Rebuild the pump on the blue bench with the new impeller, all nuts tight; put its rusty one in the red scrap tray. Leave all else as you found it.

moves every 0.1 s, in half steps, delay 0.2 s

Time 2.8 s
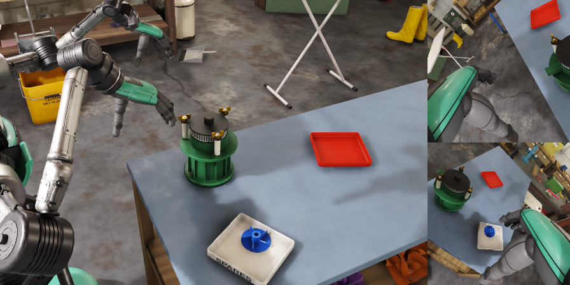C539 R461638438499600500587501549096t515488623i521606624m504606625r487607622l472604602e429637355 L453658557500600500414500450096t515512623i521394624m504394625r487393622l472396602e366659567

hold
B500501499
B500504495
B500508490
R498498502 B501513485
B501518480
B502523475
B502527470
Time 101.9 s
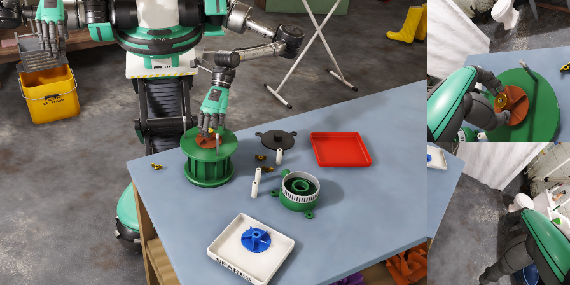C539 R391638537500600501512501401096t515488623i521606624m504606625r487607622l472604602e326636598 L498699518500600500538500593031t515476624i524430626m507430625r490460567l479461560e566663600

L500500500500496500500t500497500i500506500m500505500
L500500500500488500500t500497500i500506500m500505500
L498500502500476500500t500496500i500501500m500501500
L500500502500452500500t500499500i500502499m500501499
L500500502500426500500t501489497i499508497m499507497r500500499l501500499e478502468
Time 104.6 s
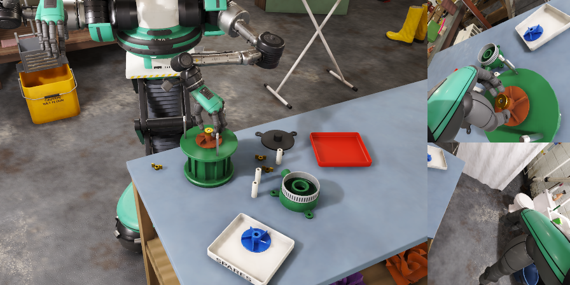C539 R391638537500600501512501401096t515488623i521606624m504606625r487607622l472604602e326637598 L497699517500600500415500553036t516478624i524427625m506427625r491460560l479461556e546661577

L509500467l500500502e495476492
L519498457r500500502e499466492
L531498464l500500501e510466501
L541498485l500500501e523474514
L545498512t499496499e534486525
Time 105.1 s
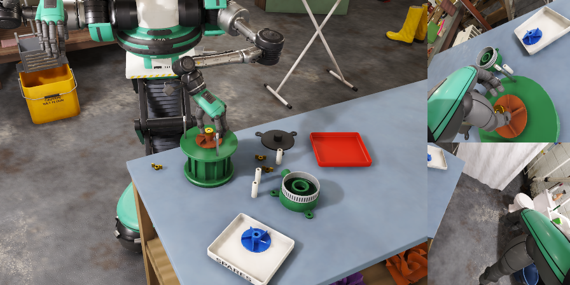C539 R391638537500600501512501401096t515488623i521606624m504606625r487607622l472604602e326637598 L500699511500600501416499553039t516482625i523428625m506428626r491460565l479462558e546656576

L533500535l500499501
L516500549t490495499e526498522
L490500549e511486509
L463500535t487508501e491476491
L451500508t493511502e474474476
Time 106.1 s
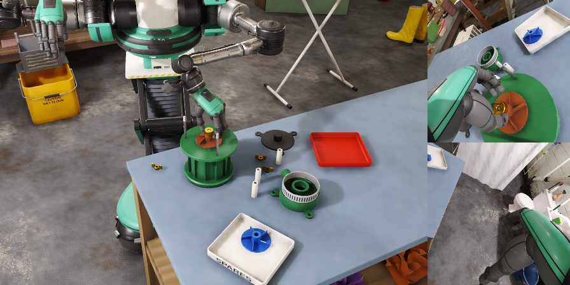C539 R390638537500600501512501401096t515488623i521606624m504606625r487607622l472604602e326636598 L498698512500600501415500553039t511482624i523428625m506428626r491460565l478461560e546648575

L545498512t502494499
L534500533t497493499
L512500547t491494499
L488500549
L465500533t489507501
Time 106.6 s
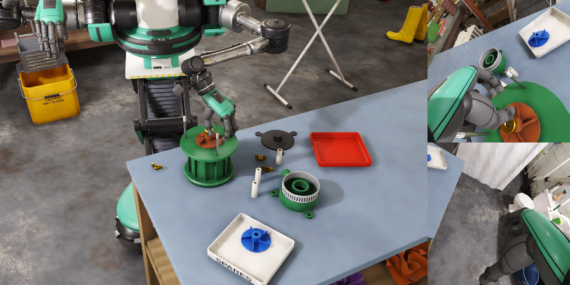C539 R391638537500600501512501401096t515488623i521606624m504606625r487607622l472604602e326637598 L506698514500600500415500552027t522470623i523428625m506428626r491460566l478461560e552648580

L449500508t493511502e474492478
L455500480t497512502e466478473
L475500460t502509502e468476475
L505500458t503505501
L531500468t504501500
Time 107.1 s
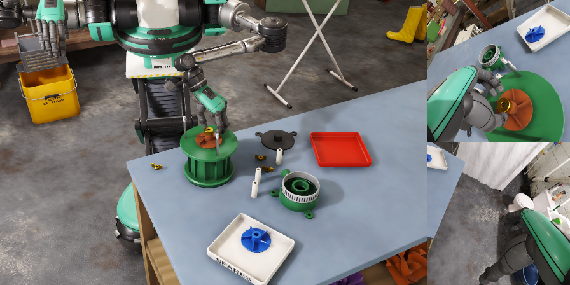C539 R390638537500600501512501401096t515488623i521606624m504606625r487607622l472604602e326636598 L498698514500600500415500553038t510482624i523428625m506428626r491460566l478461560e547645576

L543496489t504498500
L545498512t502493499
L532500533t497490499
L514500547t491489499
L494500550t487490499
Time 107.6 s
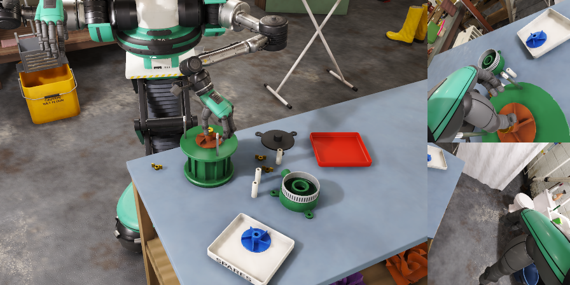C539 R390638537500600501512501401096t515488623i521606624m504606625r487607622l472604602e326637598 L505698511499600499415500553042t529485624i523428625m506428626r491460566l478461560e551645579

L475500540t482493500e494496496
L466500521t477498501
L468500498t475504502
L486500479t476503500
L509500463t479499497
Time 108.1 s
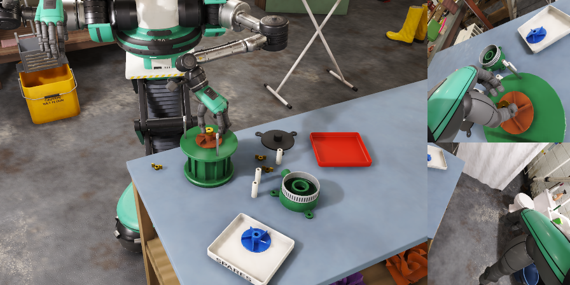C539 R391638537500600501512501401096t515488623i521606624m504606625r487607622l472604602e326636598 L499698516500600500415500552034t521477625i523428625m506428626r491460566l478461560e548645577

L531500466
L545500483t491494498
L549498510t497486498
L546498532t499477498
L529500542t497470498e532494527
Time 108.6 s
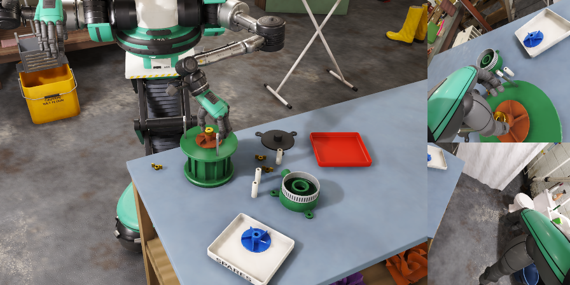C539 R390638537501600501512501401096t515488623i521606624m504606625r487607622l472604602e326637598 L502698511499600500415499553055t508498624i523428625m506428626r491460566l478461560e549646577

L503500538t503467497
L468502524t508489500
L450500504t509505502
L452498494t507510503
L470498496t507510502
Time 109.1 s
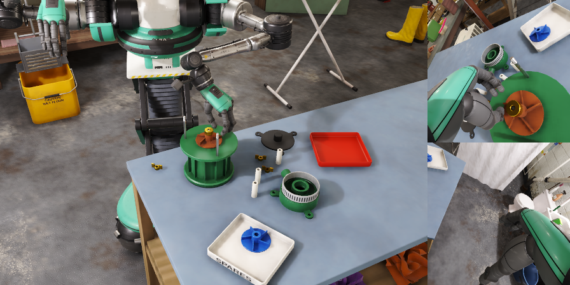C539 R391638537500600501512501401096t515488623i521606624m504606625r487607622l472604602e326637598 L501698518500600500415500553026t508470622i523428625m506428626r491460566l478461560e550645578

Lt507506501
L500500500t502502500
hold
Lt499499500
hold
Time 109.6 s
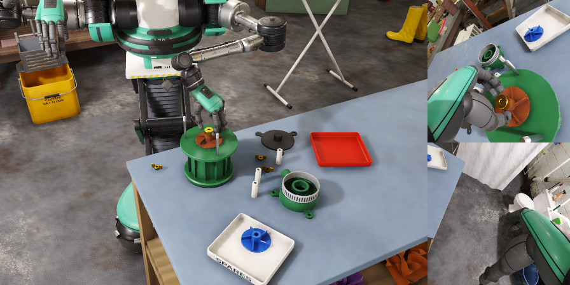C539 R391638537500600501512501401096t515488623i521606624m504606625r487607622l472604602e326637598 L497698517500600500415500553036t516479624i523428625m506428626r491460566l478461560e547646576

hold
hold
L506502478
L513504459
L525504458
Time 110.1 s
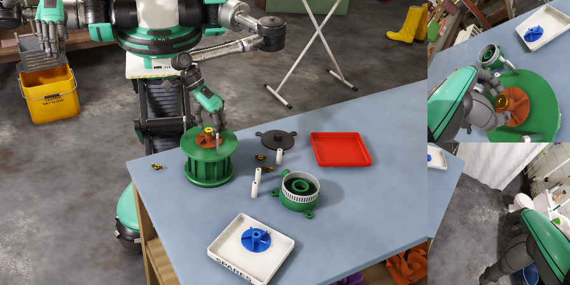C539 R391638537500600501512501401096t515488623i521606624m504606625r487607622l472604602e326637598 L497698516500600500415500553036t516479624i523428625m506428626r491460566l478461560e547646576

L538502473
L544500499t499498500e527492520
L542500521t498497499
L525500540t493496499
L506502551
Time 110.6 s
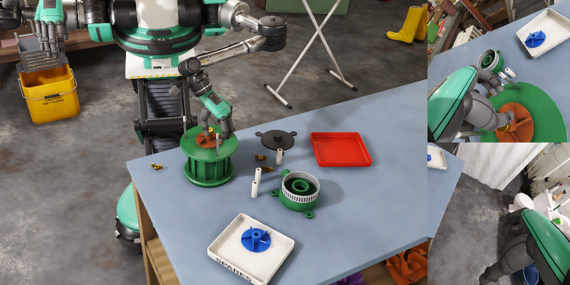C539 R390638537500600501512501401096t515488623i521606624m504606625r487607622l472604602e326637598 L505698511499600500415500553036t525479624i523428625m506428626r491460566l478461560e550645578

L477502544t487505501
L458502527t491510501
L452500496t495509501
L462500473500500498500t500505501
L487500459t504501501
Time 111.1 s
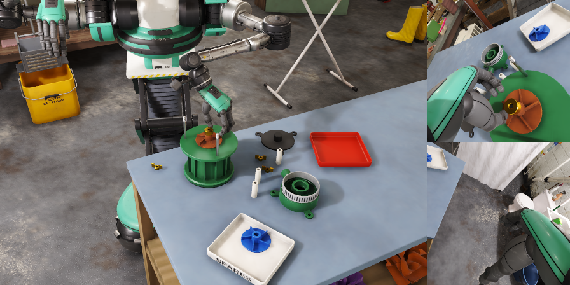C539 R391638538500600501512501401096t515488623i521606624m504606625r487607622l472604602e326637598 L501698518500600500415500553035t510478624i523428625m506428626r491460566l478461560e550646578

L513500459t505499500
L534500475t504498500e511492509
L545498493
L543498517t500494499
L531500537t495493499
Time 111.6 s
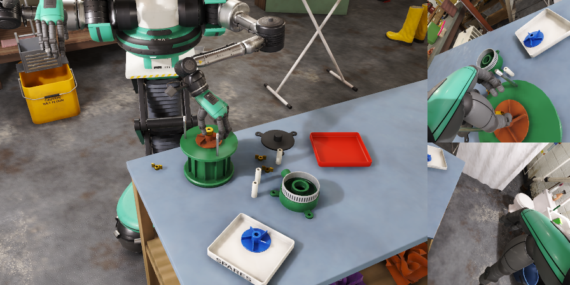C539 R391638537500600501512501401096t515488623i521606624m504606625r487607622l472604602e326636598 L503698510500600500415500553040t520483625i523428625m506428626r491460566l478461560e548645577

L510502549
L484502549t488502501
L461502531t489508501
L450502504t493511502
L460500475t497509501
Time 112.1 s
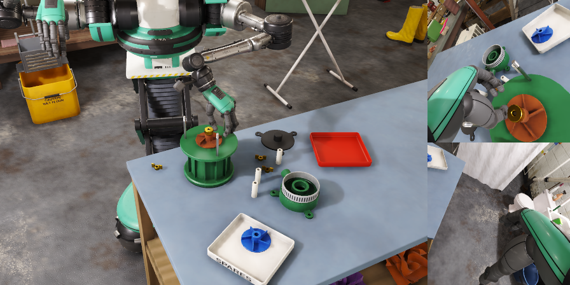C539 R392638538500600501512501401096t515488623i521606624m504606625r487607622l472604602e326636598 L504698518500600499415500553029t512472623i523428625m506428626r491460566l478461560e552646580

L481500458t500506501
L509500459t504502500e487492491
L530500470t506498500
L543498491t505496500
L545500512t502493499
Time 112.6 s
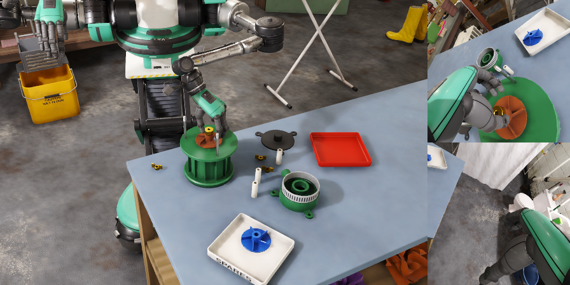C539 R391638537500600501512501401096t515488623i521606624m504606625r487607622l472604602e326636598 L500698510500600500415500553042t514485625i523428625m506428626r491460566l478461560e546645576

L534500533t497492499
L517500545t491490499
L494500548t485490499
L477500540t477493500
L466500521t473498500
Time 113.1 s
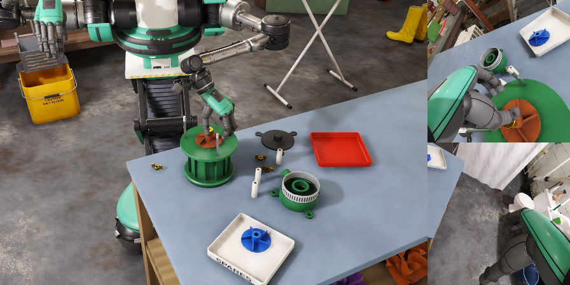C539 R390638536500600501512501401096t515488623i521606624m504606625r487607622l472604602e326636598 L504698514500600499415501552032t536475623i523428625m506428626r491460566l478461560e551645579

L468500502t470505501
L483500485t470508500e477494482
L506500470t477503498
L531500468
L546498479t495495499
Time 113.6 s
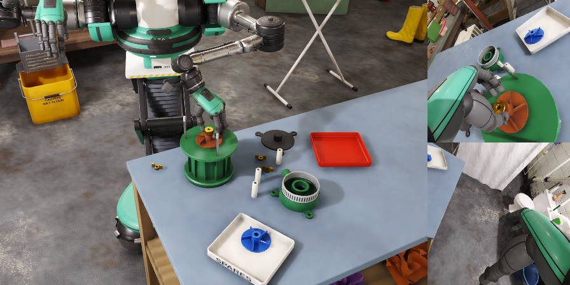C539 R391638538500600501512500401096t515488623i521606624m504606625r487607622l472604602e326637598 L498698513500600500415500553039t506482624i523428625m506428626r491460566l478461560e546645575

L550498504t500488499
L546500526t503478499
L529500538t503470499
L505500539t508469498
L472502526t509488499
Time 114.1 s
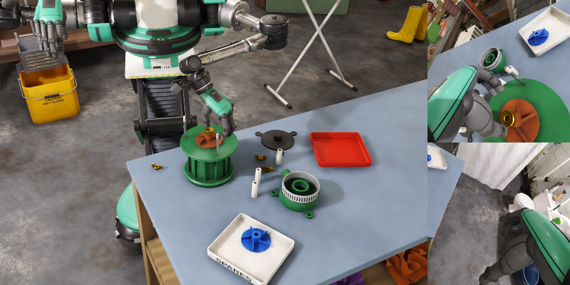C539 R390638538500600501512500401096t515488623i521606624m504606625r487607622l472604602e326637598 L506698515500600500415501553038t504481623i523428625m506428626r491460566l478461560e552645580

L455500509t507504501e475496480
L457498485t505509502
L470496468t506510503
L497500456t508506502
L521500460t507502501
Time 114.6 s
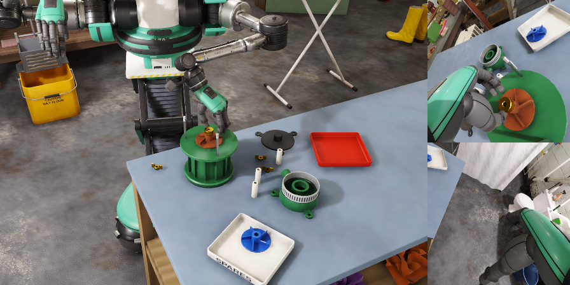C539 R391638538500600501512501401096t515488623i521606624m504606625r487607622l472604602e326636598 L498698515500600500415500553036t511479624i523428625m506428626r491460566l478461560e547645576

L540500479t502499500
L544498503
L536498527t497497499
L521500544t492496499
L496500548t489501500e515496513
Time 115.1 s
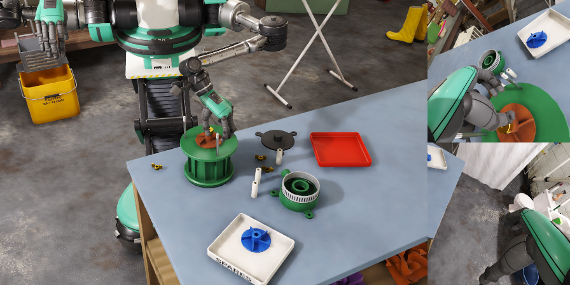C539 R391638537500600501512501401096t515488623i521606624m504606625r487607622l472604602e326637598 L505698511500600499415500553034t525477624i523428625m506428626r491460566l478461560e550645578

L471502542t488507501e500496500
L452502518t492510501e479498482
L446502498t496510501e468500473
L463500491t500505501
L482498497t504501501
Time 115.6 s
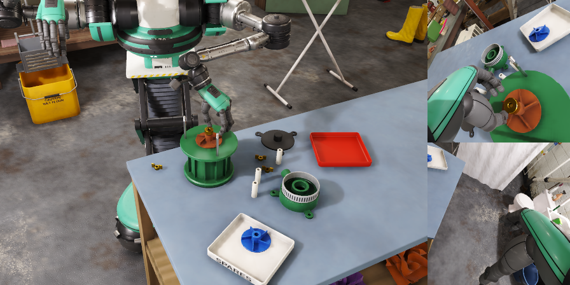C539 R391638538500600501512501401096t515488623i521606624m504606625r487607622l472604602e326637598 L500698518500600500415500553036t510479624i523428625m506428626r491460566l478461560e549645578

L496498504t504498500
Lt503498500
L500500502
Lt501499500
hold
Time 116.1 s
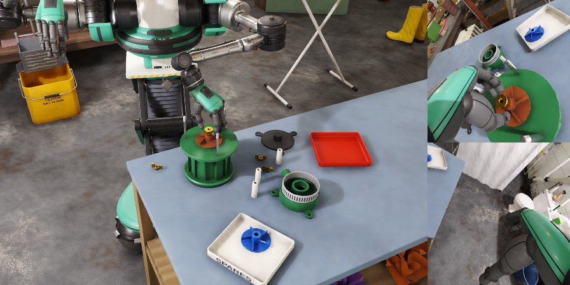C539 R391638537500600501512501401096t515488623i521606624m504606625r487607622l472604602e326637598 L497698518500600500415500553036t514479624i523428625m506428626r491460566l478461560e547645576

hold
L500498500500498500500t500497500i500502500m501504499
L502498500500496500500t500495500i500505500m501506499e496490498
Le500490500
L500500500500496500500t500496500i500505500m500505500
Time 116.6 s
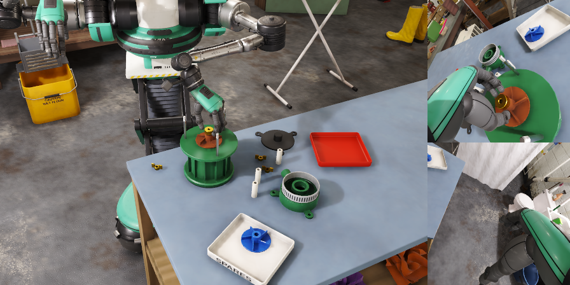C539 R391638537500600501512501401096t515488623i521606624m504606625r487607622l472604602e326637598 L497698517500600500415500552030t515476624i523430625m507431625r491460566l478461560e547644576

L500500500500488500500t500496500i500505500m500504500e492488495
L500498500500476500500t500496500i500505500m500504500e479472488
L500496500500452500500t500496500i500505500m500499500e460456479
L498496500500426500500t501497499i500501499m500501499e440448471
L500496500500404500500t502492498i499503499m499504499r499500499l501500498e422442468
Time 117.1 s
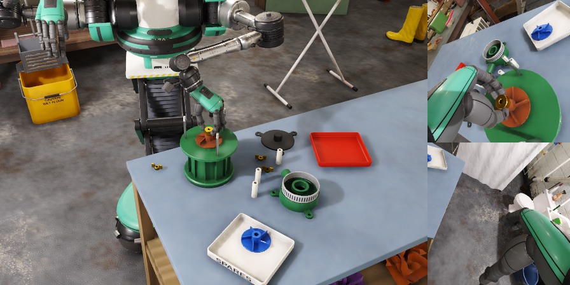C539 R391638537500600501512501401096t515488623i521606624m504606625r487607622l472604602e326636598 L497698517500600500407500536021t514472625i524436626m507436625r491460566l478461560e543639574

L500494498500392500500t502487496i499506498m499507498r500500497e418446472
Re500498502 L502492498500398500500t502486496i499507498r500500497l501500497e425456480
L502492498500416500500t502485496i499508498m500506498r500500497e441470487
L502492498500452500500t503486496r500500497l500500498e464482493
L502492498500482500500r500500497l500500498
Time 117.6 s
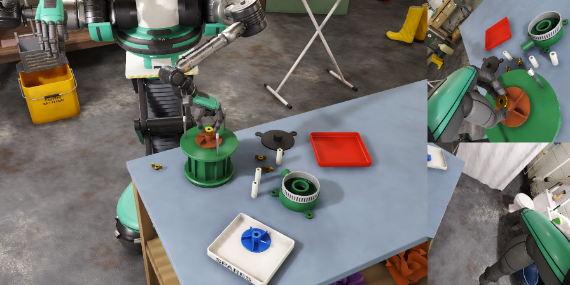C539 R391638537500600501512501401096t515488623i521606624m504606625r487607622l472604602e326636598 L497698517500600500410500456019t514471624i524437625m506437625r490460562l479461557e525628568

L502494500m500507497r500500497l500500498
hold
Lt504486496r500499497l500499498
L502496500498508500500t502493499i499504499m500503499r500500499l500500499
L500500500498520500500t499500500i500501500m499500500r500500501l500500501
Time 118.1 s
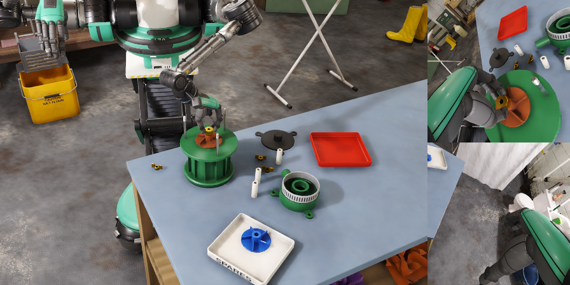C539 R391638537500600501512501401096t515488623i521606624m504606625r487607622l472604602e326636599 L497697517500600500414500448019t514471624i524437626m506437625r491460559l479460554e523627568

L500502500500542500500t500501500i500499500m500499500
L500502500502566500500t500501500i500498500m500498500
L500502500500588500500t500502500i500498500m501497500e534470523
L500502502500604500500t500503500i500497500m500497500
L500500504500606500500t500506500i500493500m500492500r500500502l500500502
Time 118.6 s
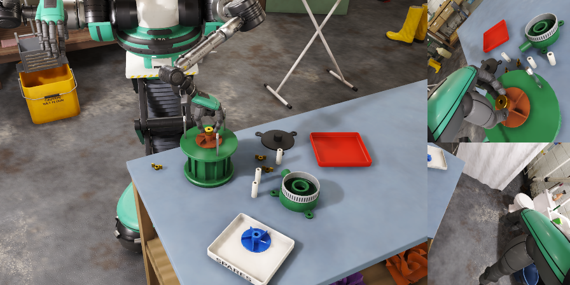C539 R391638537500600501512501401096t515488623i521606624m504606625r487607622l472604602e326636598 L497698517500600500401500488023t514473624i524434626m506434626r491460560l478460555e528623570

L500498504502594500500t501505500m500494500r500499503e557476539
L500498504500566500500r500500504
L500498502500532500500t501501500r499499503l500500502
Lr499500502
L500500498r500500502l500500502
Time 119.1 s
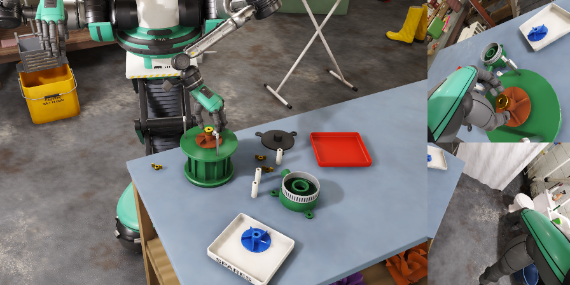C539 R391638537500600501512501401096t515488623i521606624m504606625r487607622l472604602e326636598 L497698518500600500415500553036t514478624i524427626m506427626r490460564l478460557e539618578

L500500498500500500500
Ll501500501
Lr500500501
L502500498l501501501
L506500478
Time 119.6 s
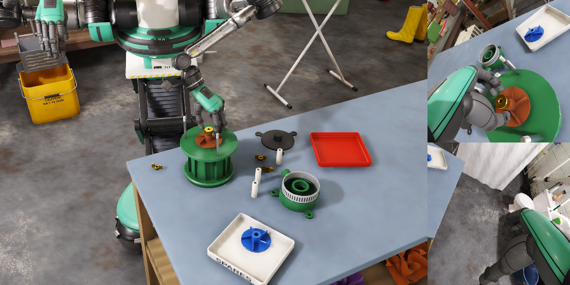C539 R391638537500600501512501401096t515488623i521606624m504606625r487607622l472604602e326636598 L497698517500600500415500553036t515479625i524427626m506427626r490460566l479460559e539618578

L513498459
L527498458
L540500473
L546500500t500496499e527498518
L542500525t497496499e532494525
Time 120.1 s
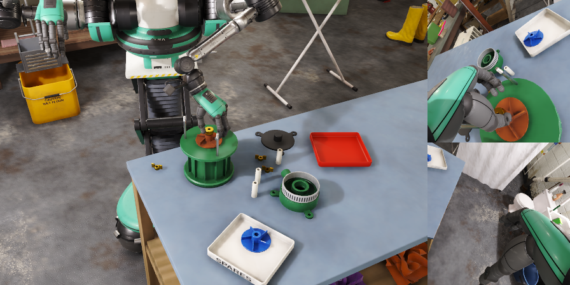C539 R390638537500600501512501401096t515488623i521606624m504606625r487607622l472604602e326636598 L501698510500600500415500553039t518481625i524427626m506427626r490460566l479461560e539620577

L521500544500500500500t494499500e528490524
L496500548t494503501e517488517
L469500536t496505501
L457500517t498505500
L457500489t501503500
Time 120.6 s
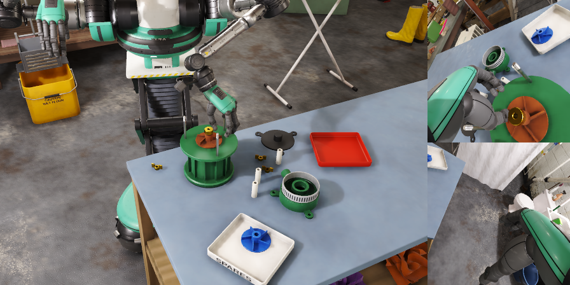C539 R391638538500600501512501401096t515488623i521606624m504606625r487607622l472604602e326636599 L505698518500600499415500553034t513476624i524427626m506427626r490460566l479461560e544618581

L470500468t503501500
L495500460
L517500461t502498500
L538500479
L546500500t499497500e527498518
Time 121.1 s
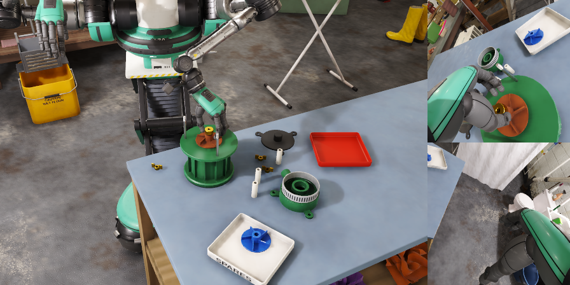C539 R391638537500600501512501401096t515488623i521606624m504606625r487607622l472604602e326636599 L499698511500600500415500553038t516481625i524427626m506427626r490460566l479461560e538620577

L540500525e532490527
L525500542500500500500t492498500
L496500548t493503500
L471500540t495506500
L455500517t498505500
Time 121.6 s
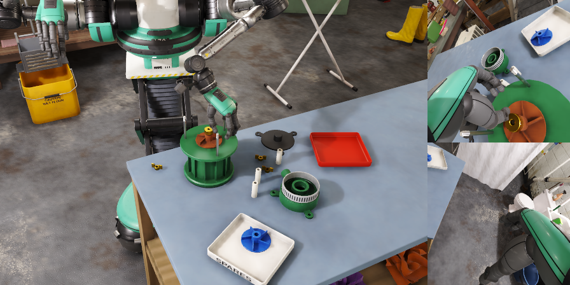C539 R391638537500600501512501401096t515488623i521606624m504606625r487607622l472604602e326636598 L507698516500600500415500552032t514474624i524427626m506427626r490460566l479461560e545619581

L452500494t501503500
L467500491
L482500499t502500500
hold
hold
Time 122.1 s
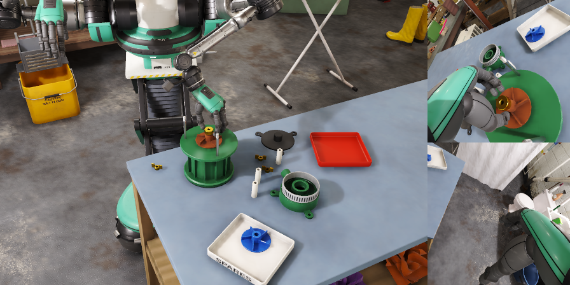C539 R391638537500600501512501401096t515488623i521606624m504606625r487607622l472604602e326636598 L497698517500600500415500553037t514479624i524427626m506427626r490460566l479461560e539619578

hold
hold
L500498498500498500500t501498500i500504499m500504499
L498498498500496500500t501496500i500507499m500506499
Li500506500m500505500
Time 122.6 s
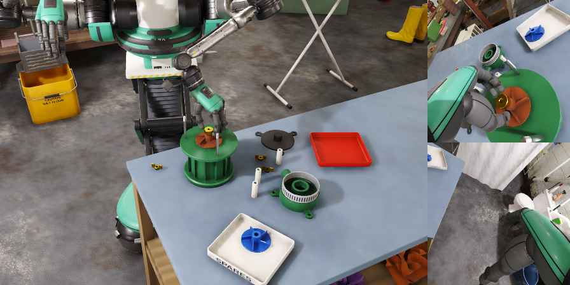C539 R391638537500600501512501401096t515488623i521606624m504606625r487607622l472604602e326636598 L497698517500600500415500552035t514479624i524428626m506428625r490460566l479461560e539619578

L500500500500496500500t500496500i500504500m500504500
L500498500500488500500t500497500i500504500m500504500
L500498500500476500500t500497500i500505500m500505500e483498491
L500498500500452500500t500496500i500505500m500505500
L500498500500426500500i500499500m501500500
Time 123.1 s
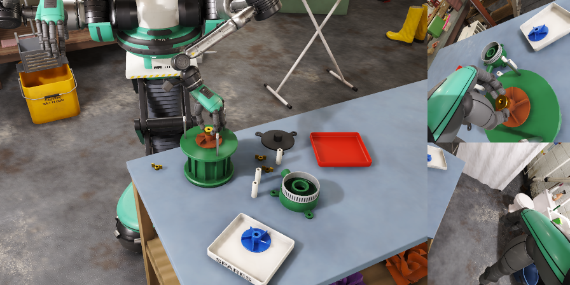C539 R391638537500600501512501401096t515488623i521606624m504606625r487607622l472604602e326636598 L497698517500600500410500544023t515473624i524436626m506436625r490460566l479461560e537619577

L498496500500404500500t500498499i499502499m500501499e443524463
L498496498500394500500t501492498i499505498m500504498r500500498l500499498
L500496498500400500500t501488497i499509498m499507497r500500497l500500497
L500496498500418500500t501487497m499507497
L500496500500450500500m500507498r500500497l501500497e481516488
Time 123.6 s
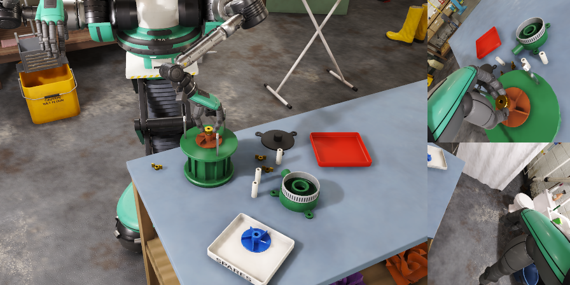C539 R391638537500600501512501401096t515488623i521606624m504606625r487607622l472604602e326636598 L497697517500600500405500468020t515471624i524437625m506437625r490460565l479461558e526625569

Lr500500497
L500498500r500500497l501499498
Li498508497r500500497l500500498
hold
L500492500t502488497m499507497r500499497l500500498
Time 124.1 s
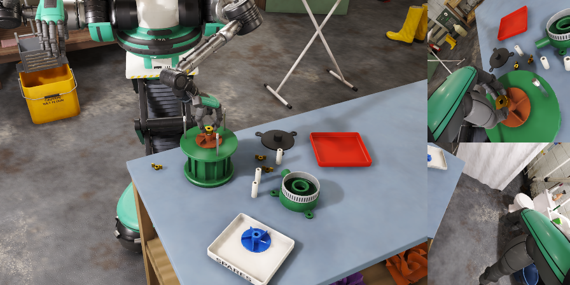C539 R391638537500600501512501401096t515488623i521606624m504606625r487607622l472604602e326636598 L497697517500600500414500448019t515471624i524437626m507437625r491460560l479460554e523627568

L500478500
L504464502500506500500e501474508
L511456509500518500500i499508498r499499498l500499499e509454519
L521454516500530500500e522446528
L530456524500536500500e537450535
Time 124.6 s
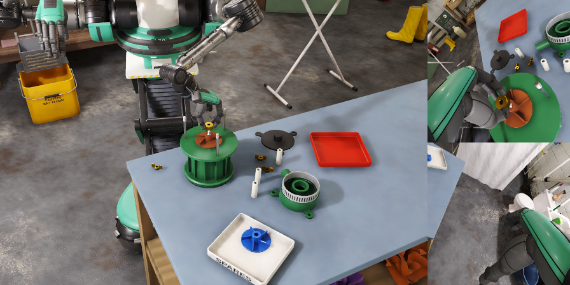C539 R391638537500600501512501401096t515488623i521606624m504606625r487607622l472604602e326636598 L498691517500600500412500453019t515472624i524437625m506438625r490459557l479460552e524622570

L538460527500538500500r500498499l500499499
L542464531502538500500
L544468531502538500500
L546476534500538500500
L547488536500540500500
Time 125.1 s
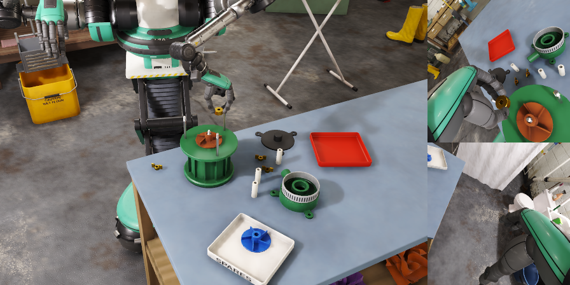C539 R391638537500600501512501401096t515488623i521606624m504606625r487607622l472604602e326636598 L507681524499600500401499484019t515472624i524438625m506438625r490457556l478458551e537612580

L547500538500540498500
L545514536502538498500
L542524531502538500500
L540534529502538500500
L536538529500538500500
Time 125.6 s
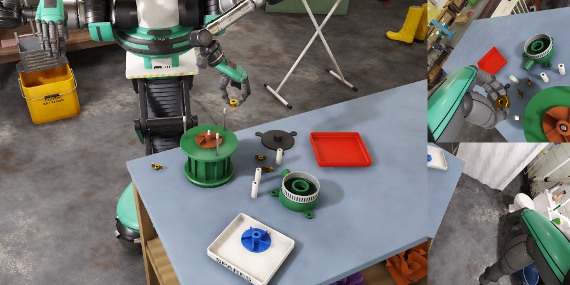C539 R391638537500600501512501401096t515488623i521606624m504606625r487607622l472604602e326636598 L519682533500600501402500518019t515472624i524438625m506438625r490457556l478458551e553612593

L532544527500538500500t500487496m500505498
L526548522500540500500e555554546
L523552518500540500500e555566546
L521554516500538500500e547566546
L517556513500538500500e540562547
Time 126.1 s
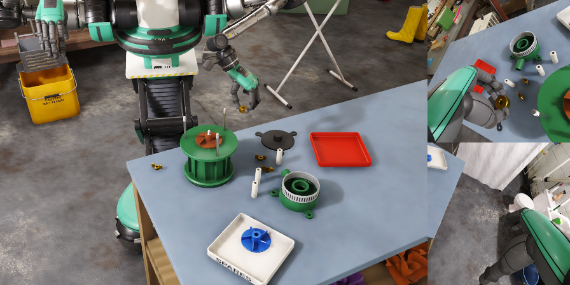C539 R391638537500600501512501401096t515488623i521606624m504606625r487607622l472604602e326636598 L526694539500600501414500550019t515471624i524438625m506438625r490457556l478458551e567624605

L513558513500538500500e536564549
L511558511498538502500e528560550
Re500502498 L509560509500538502500e522554550
L508558507500540500500e516550549
L506558504500540500500e513542543
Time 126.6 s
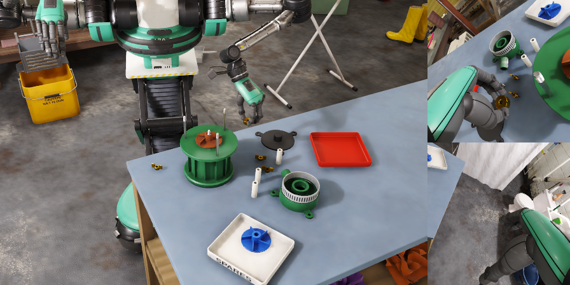C539 R391638537500600501512501401096t515488623i521606624m504606625r487607622l472604602e326637598 L530709542500600501435499576019t515471624i524438625m506438625r490457556l478458551e575639617

L506560506498538500500e511538543
L504558504498538502500e507532539
L504560504500538502500e506526533
L502560502500538502500e502522522
L502560502500536500500e501520514
